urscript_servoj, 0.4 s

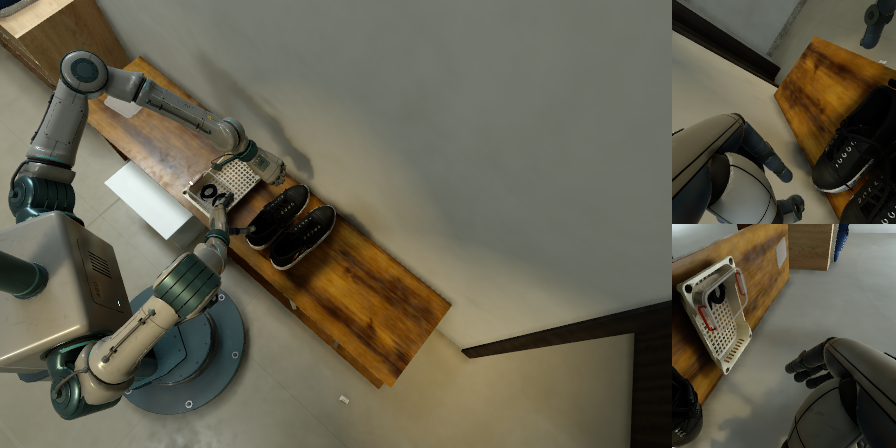R joints 122 -10 32 117 -36 51 -99, 438 140 675, 76 22 -61, -28 96 0, 93, tips 15 -10 122, 21 103 119, 4 105 123, -13 105 119, -28 102 98. L joints 119 52 34 102 -58 -20 -39, 573 202 685, 25 12 -96, -44 90 0, 1, tips 15 -33 122, 16 -62 122, 6 -36 87, -9 -31 78, -18 -32 70. Torso joints 631. Camera 466 -383 1849, 18 31 -94, 91 -42 4
servoj([2.1279, -0.1792, 0.5614, 2.0442, -0.6287, 0.8976, -1.7237]) # right
rq_move(0) # right
set_thumb([0.015, -0.010, 0.122]) # right
set_index([0.021, 0.103, 0.119]) # right
set_middle([0.004, 0.105, 0.123]) # right
set_ring([-0.013, 0.105, 0.119]) # right
set_little([-0.028, 0.102, 0.098]) # right
servoj([2.0840, 0.9103, 0.5933, 1.7796, -1.0041, -0.3442, -0.6877]) # left
rq_move(251) # left
set_thumb([0.015, -0.033, 0.122]) # left
set_index([0.016, -0.062, 0.122]) # left
set_middle([0.006, -0.036, 0.087]) # left
set_ring([-0.009, -0.031, 0.078]) # left
set_little([-0.018, -0.032, 0.070]) # left
set_torso([0.631])

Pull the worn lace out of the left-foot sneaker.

servoj([2.1465, -0.1722, 0.5698, 2.0568, -0.6196, 0.8891, -1.7220]) # right
servoj([2.0985, 0.9163, 0.5943, 1.7880, -1.0091, -0.3564, -0.6727]) # left
rq_move(252) # left
set_thumb([0.015, -0.033, 0.121]) # left
set_index([0.015, -0.062, 0.122]) # left
set_middle([0.006, -0.037, 0.086]) # left
set_torso([0.587])
